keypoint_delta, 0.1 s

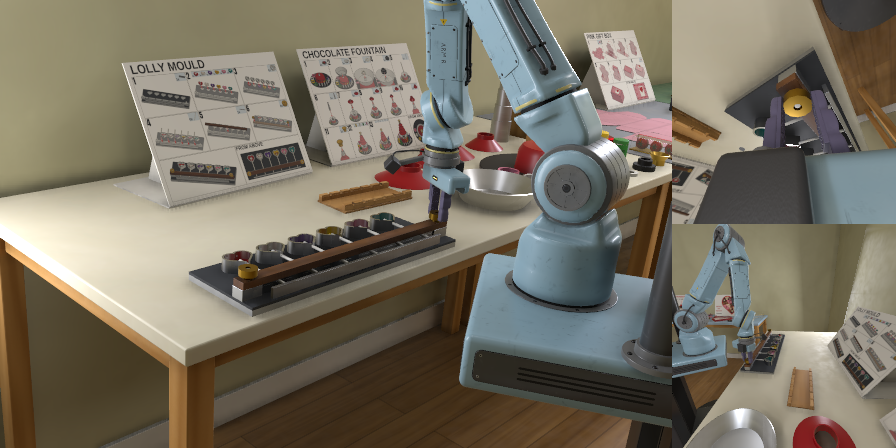R 219 460 1389, 0 100 1, 37 1 -93, 27. Base. Camera 1303, 2 34 94, 100 -7 0

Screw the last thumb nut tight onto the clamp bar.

R503500499510500498487500503 B500500500
